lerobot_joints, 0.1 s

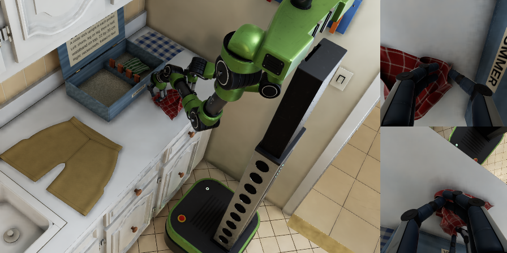R joints -24 -8 102 143 83 77, 431 -135 68, 1 4 -100, -62 79 2, 0, tips 0 -5 142, 12 6 144, -12 6 145. L joints -31 10 75 -26 -51 -139, 540 -7 33, 4 0 -100, 100 0 4, 19, tips 0 19 146, 12 -17 147, -12 -17 147. Torso joints 817. Base. Camera -259 1169 1539, 28 -58 -77, -79 -59 15
{"right_j1.pos": -23.7, "right_j2.pos": -7.7, "right_j3.pos": 101.9, "right_j4.pos": 142.8, "right_j5.pos": 83.0, "right_j6.pos": 77.0, "right_grip.pos": 0, "right_thumb_x.pos": 0.0, "right_thumb_y.pos": -4.6, "right_thumb_z.pos": 141.6, "right_index_x.pos": 11.5, "right_index_y.pos": 6.1, "right_index_z.pos": 144.4, "right_middle_x.pos": -11.5, "right_middle_y.pos": 6.2, "right_middle_z.pos": 144.8, "left_j1.pos": -30.9, "left_j2.pos": 10.4, "left_j3.pos": 74.9, "left_j4.pos": -26.3, "left_j5.pos": -50.6, "left_j6.pos": -138.6, "left_grip.pos": 15, "left_thumb_x.pos": 0.0, "left_thumb_y.pos": 18.8, "left_thumb_z.pos": 146.1, "left_index_x.pos": 11.5, "left_index_y.pos": -17.4, "left_index_z.pos": 146.9, "left_middle_x.pos": -11.5, "left_middle_y.pos": -17.3, "left_middle_z.pos": 146.8, "t1.pos": 816.5, "forward.pos": 0.0, "left.pos": 0.0, "turn_left.pos": 0.0}

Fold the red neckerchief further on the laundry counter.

{"right_j1.pos": -23.7, "right_j2.pos": -7.6, "right_j3.pos": 101.9, "right_j4.pos": 142.8, "right_j5.pos": 83.0, "right_j6.pos": 77.0, "right_grip.pos": 0, "right_thumb_x.pos": 0.0, "right_thumb_y.pos": 8.6, "right_thumb_z.pos": 133.7, "right_index_x.pos": 11.5, "right_index_y.pos": -7.1, "right_index_z.pos": 138.2, "right_middle_x.pos": -11.5, "right_middle_y.pos": -6.3, "right_middle_z.pos": 138.3, "left_j1.pos": -30.9, "left_j2.pos": 10.4, "left_j3.pos": 74.9, "left_j4.pos": -26.3, "left_j5.pos": -50.5, "left_j6.pos": -138.6, "left_grip.pos": 20, "left_thumb_x.pos": 0.0, "left_thumb_y.pos": 22.8, "left_thumb_z.pos": 146.1, "left_index_x.pos": 11.5, "left_index_y.pos": -21.4, "left_index_z.pos": 147.0, "left_middle_x.pos": -11.5, "left_middle_y.pos": -21.3, "left_middle_z.pos": 146.9, "t1.pos": 816.5, "forward.pos": 0.0, "left.pos": 0.0, "turn_left.pos": 0.0}
